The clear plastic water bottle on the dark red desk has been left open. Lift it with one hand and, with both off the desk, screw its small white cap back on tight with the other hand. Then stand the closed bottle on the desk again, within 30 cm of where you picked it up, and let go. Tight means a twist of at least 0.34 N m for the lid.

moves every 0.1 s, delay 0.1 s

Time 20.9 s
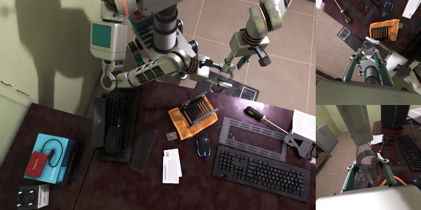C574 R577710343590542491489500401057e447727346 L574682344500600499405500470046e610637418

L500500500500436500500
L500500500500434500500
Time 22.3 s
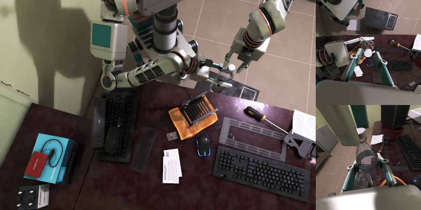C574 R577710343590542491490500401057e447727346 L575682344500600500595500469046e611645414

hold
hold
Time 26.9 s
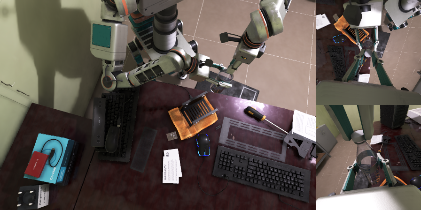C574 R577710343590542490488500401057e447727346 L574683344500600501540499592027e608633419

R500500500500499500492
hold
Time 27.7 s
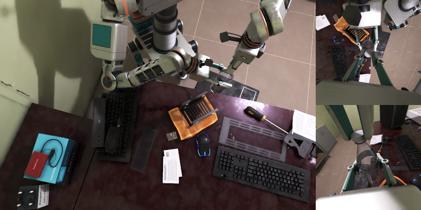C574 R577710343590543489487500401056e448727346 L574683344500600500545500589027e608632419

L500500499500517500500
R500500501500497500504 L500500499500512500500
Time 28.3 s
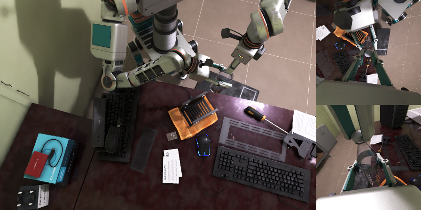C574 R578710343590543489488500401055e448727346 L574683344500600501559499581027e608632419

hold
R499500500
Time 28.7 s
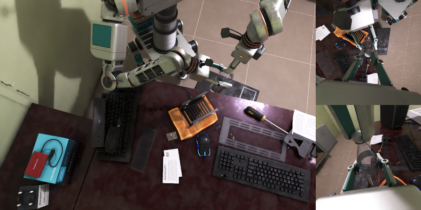C574 R577710343590543489488500401055e447727346 L574683344500600500559500581027e608632420

L500499500500505500500
L500499500500508500500
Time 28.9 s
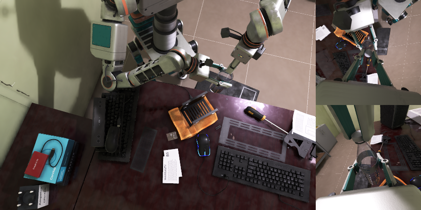C574 R577709343590543489488500401055e447727346 L574683344500600500560500580027e608632420

L500500500500511500500
L500500500500512500500
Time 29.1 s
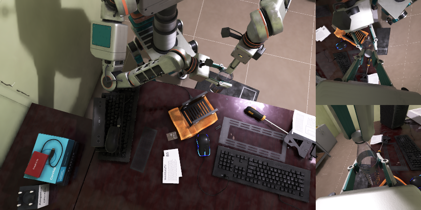C574 R577710343590542489488500401055e447727346 L575683344500600500563500577027e608632420

hold
hold
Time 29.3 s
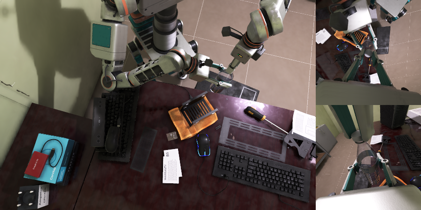C574 R577710343590543490489500401055e447727346 L574683344500600501568500573027e608632420

R500500500500499500506
hold
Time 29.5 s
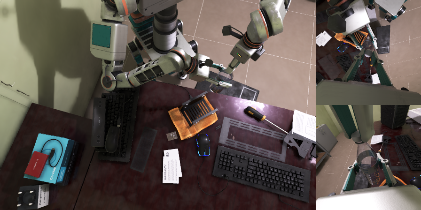C574 R577710343590543490489500401055e447727346 L574683344500600501569500573027e608632420

hold
hold
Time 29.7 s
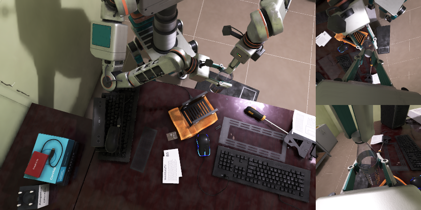C574 R577710343590543490489500401055e447727346 L574683344500600501569500573027e608632420

hold
L500499500499501500523
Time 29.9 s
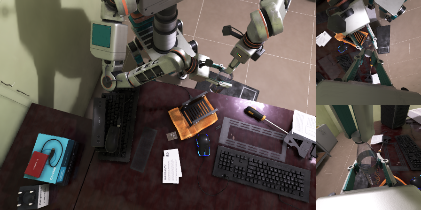C574 R577710343590543490489500401055e447727346 L574683344500600501569500573027e608632420

hold
hold
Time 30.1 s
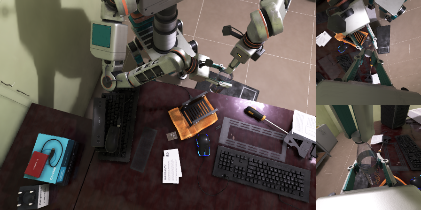C574 R577710343590543490490500401055e447727346 L574683344500600500569500572032e608632420

R500499500
hold
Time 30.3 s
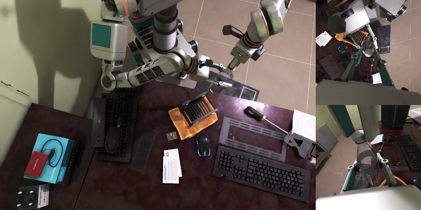C574 R577710343590543491490500401055e447727346 L575683344500600500569501572050e608632420

hold
L500494501500500500507
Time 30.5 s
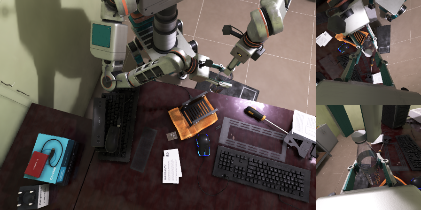C574 R577710343590543491490500401055e447727346 L574683344500600500569501572050e608632420

L500483501
L504475504501497502505
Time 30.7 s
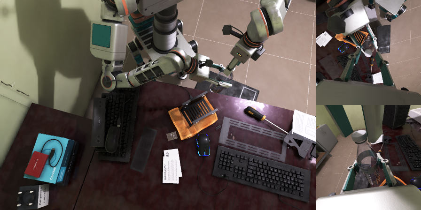C574 R577710343590543491490500401055e447727346 L575682344500600500569501572057e608631420

L510475510502492506500
R496500495500501500500 L516482515503487510500
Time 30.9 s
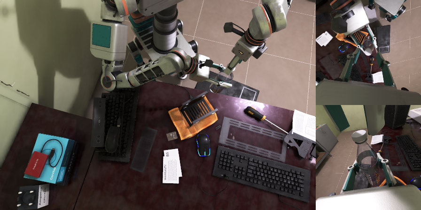C574 R577709343590542491490500401055e447727346 L575676345498600500567501574062e608629421

R490500486500502500500 L521490519504484513500
R479500474500504500500 L522496521505483515504
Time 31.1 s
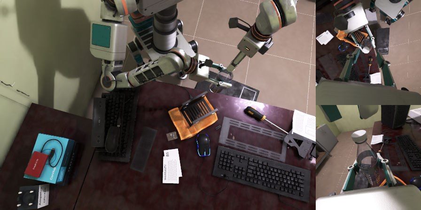C574 R576710342590542490489500401055e446727346 L579674348490600501560505580062e613629424

R469500462500506500500 L522499521505483515500
R462500453500507500500 L522500521505483515500
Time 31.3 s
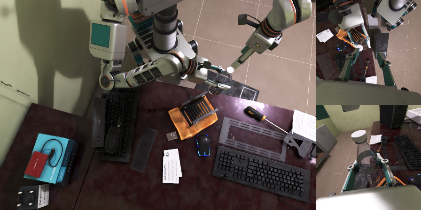C574 R573710338590542488487500401055e441726346 L581674350484599502554507584066e621631427

R458499447500508500500 L523500521505482515500
R456499445500509500500 L523500521505482515504
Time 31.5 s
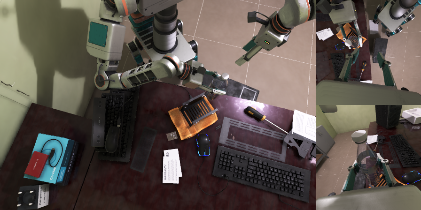C574 R565710328589542484482500402055e435725347 L586674355473596503542509590066e628634430

R455499444500509500500e465493507 L522499521505482515500
R455499444499509500500 L522499521504483515503
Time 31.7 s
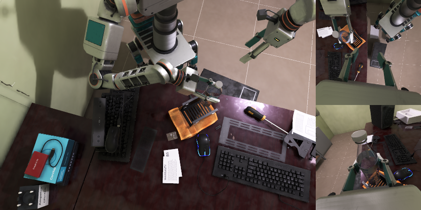C574 R560710321589542481478500402055e428723347 L589674357467594502534510594070e635637435

R455500444499509500500 L523499521504483515500
R455500444499509500500 L523500521505483515500
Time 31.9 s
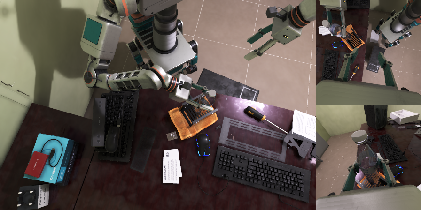C574 R551710309587542475473500404055e423722349 L593674362457590500521511597073e642641440

R454500444500509500500 L523500520505482515500
R454499443500509500500 L522500520505482515504
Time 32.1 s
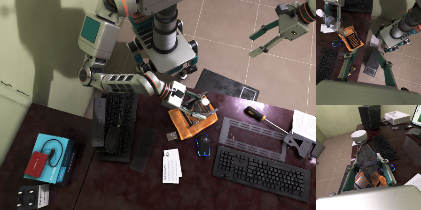C574 R544710300586542471468500405055e419721350 L597674365449586497510509599073e648645445

R454499444500508500500 L523499520505482515500
R455499444500508500500 L522499520504483514500
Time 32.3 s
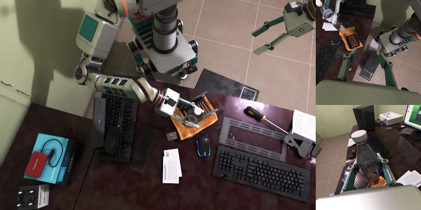C574 R538710293585542468465500406055e415719350 L600674368444583494502508600077e653649451

R455499444500509500500 L522499519504484514500
R455502444500509500500 L519499517504486513503
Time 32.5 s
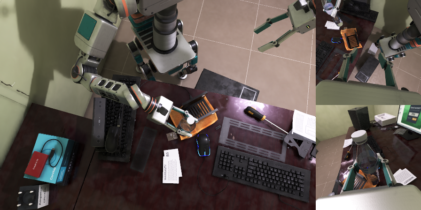C574 R529710281583542463460500409055e412717350 L604673372437577489489505599077e658653457

R455505444500509501500e493495501 L516499514503488511500
R455512445500509501500 L511500510502492507500
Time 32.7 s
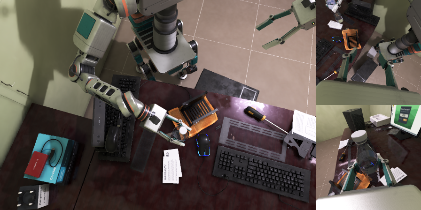C574 R524710274582542460456501410055e411715350 L607673374434574486483503598080e661657462

R457520447500509500500 L506500506501495504500
R460530451499508500500
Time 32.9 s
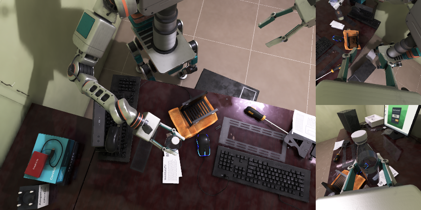C574 R515713263579542456451500413055e411715351 L609673376431571484477501597080e662658464

R463540456500507500500
R468547461500506500500
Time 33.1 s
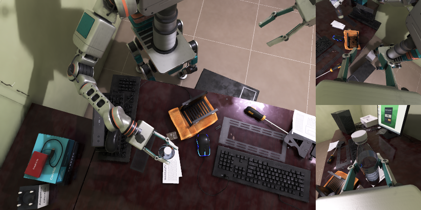C574 R510717257578542453448500414055e411717351 L609673376431571483476500597080e662658465

R472552467500506500500
R480551475
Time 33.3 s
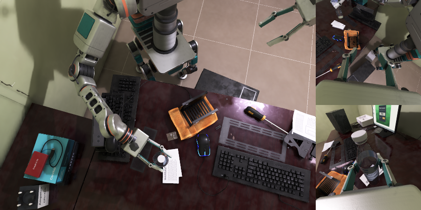C574 R504727249576542450445501416055e412719352 L609673376431571483476500597080e662658465

R488547486500503501500
R494537494
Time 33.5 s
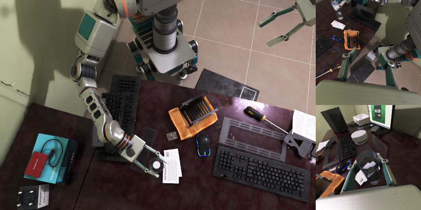C574 R501735245575542449444500417055e414722353 L609673376431571483477500597080e662658465

R498527499
R499518500
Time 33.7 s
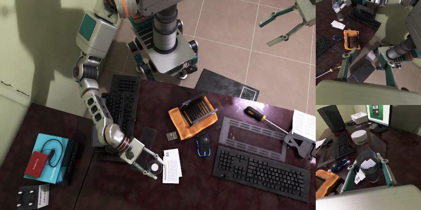C574 R501740245575542448443500418055e414723354 L609673376431571483477500597080e662658465

R500511500
R501507500
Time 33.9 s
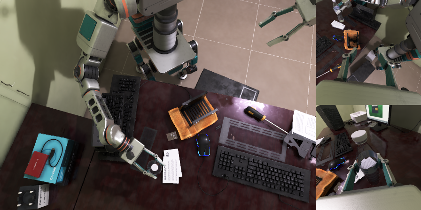C574 R501743245574542448443500418055e415724354 L609673376431571483477500597080e662658465

R500504500
R500503501
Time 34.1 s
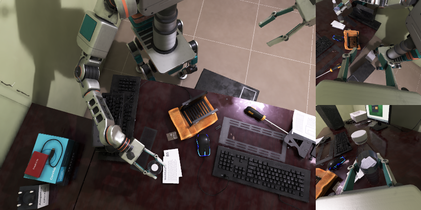C574 R501743245574542448443500418055e415724354 L609673376431571483477500597080e662658465

hold
hold
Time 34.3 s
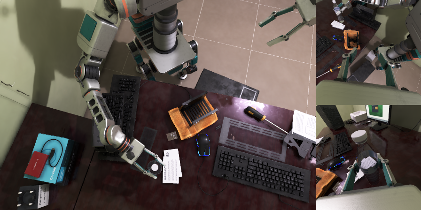C574 R501743245575542448443500418055e415725354 L609673376431571483477500597080e662658465

R500500500500500500500
hold
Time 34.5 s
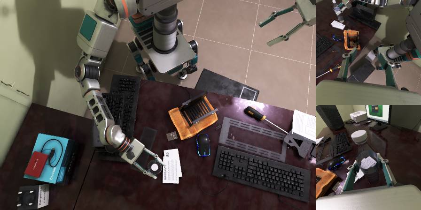C574 R501743245574542448443500418055e415725354 L609673376431571483477500597080e662658465

hold
hold
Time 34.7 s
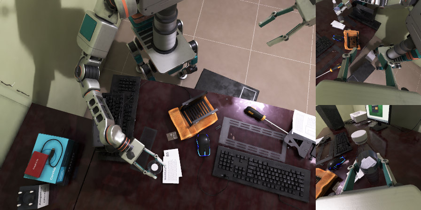C574 R501743245575542448443500418055e415725354 L609673376431571483477500597080e662658465

hold
hold
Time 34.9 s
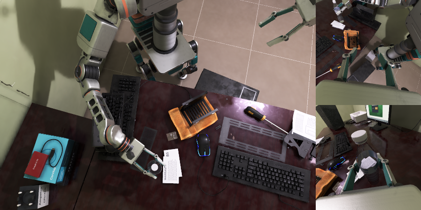C574 R501743245575542448443500418055e415725354 L609673376431571483477500597080e662658465

hold
hold
R500500500500500500540
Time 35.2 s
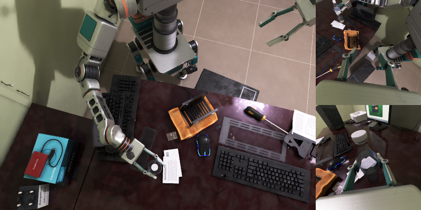C574 R501743245575542448443500418055e415725354 L609673376431571483477500597080e662658465

R500501500500500500540
R500502500500500500540
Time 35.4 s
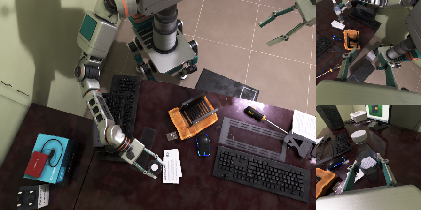C574 R501744245575542448443500418081e415725354 L609673376431571483477500597080e662658465

R500503500500500500531
hold
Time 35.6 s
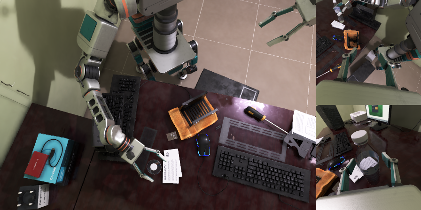C574 R501744245575542448443500418095e415725354 L609673376431571483477500597080e662658465

hold
hold
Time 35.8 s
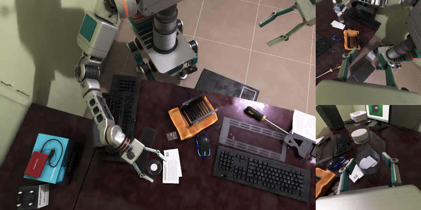C574 R501744245575542448443500418099e415725354 L609673376431571483477500597080e662658465

hold
R499500501500500500510
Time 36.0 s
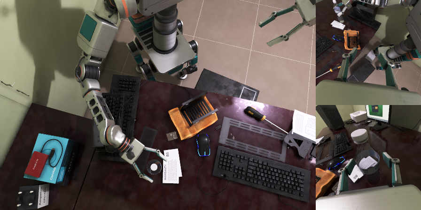C574 R501744245575542448443500418103e415725354 L609673376431571483477500597080e662658465

hold
R498499502
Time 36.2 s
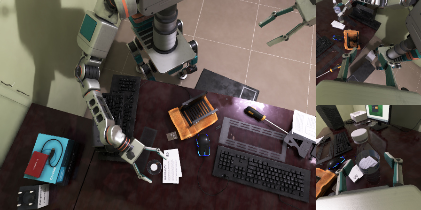C574 R500744245575542448443500418109e415725355 L609673376431571483477500597080e662658465

R493498505
R486496510
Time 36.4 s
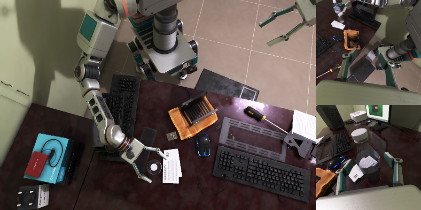C574 R499744246574542448443500418109e414725355 L609673376431571483477500597080e662658465

R476492517
R467488524
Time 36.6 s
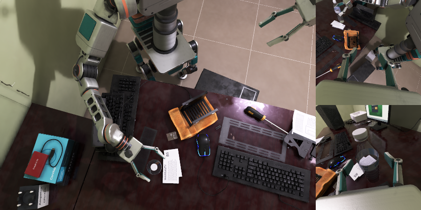C574 R495743249574542448443500418109e410724357 L609673376431571483477500597080e662658465

R460481529
R456477531
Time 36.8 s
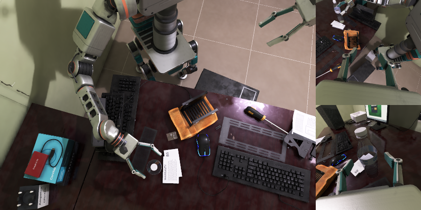C574 R490741252574542448443500418109e403722361 L609673376431571483477500597080e662658465

R459474530
R464476527e463480524
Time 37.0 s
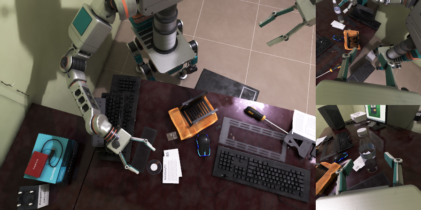C574 R481735258574542448442500418109e395719365 L609673376431571483477500597080e662658465

R475481519e475485517
R486489511e487492510
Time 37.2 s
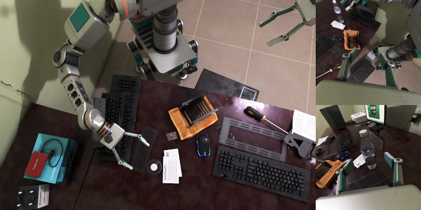C574 R478733261574542448443500418109e389716369 L609673376431570483477500597080e662659465

R495495504e496497503
hold
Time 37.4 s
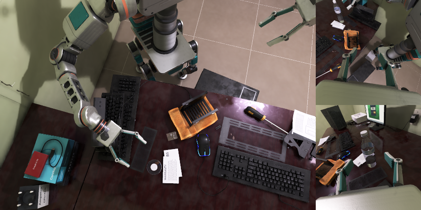C574 R476732262574542448443500418109e388715370 L609673376431571483477500597080e662658465

hold
hold
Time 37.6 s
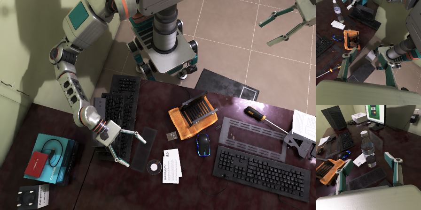C574 R476732262574542448443500418109e388715370 L609673376431571483477500597080e662658465

R500500500
hold
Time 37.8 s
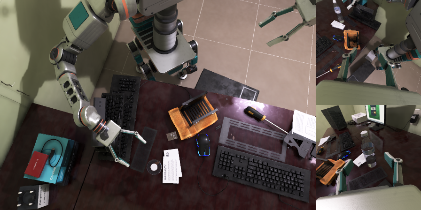C574 R476732262575542448443500418109e388715370 L609673376431571483477500597080e662658465

hold
hold
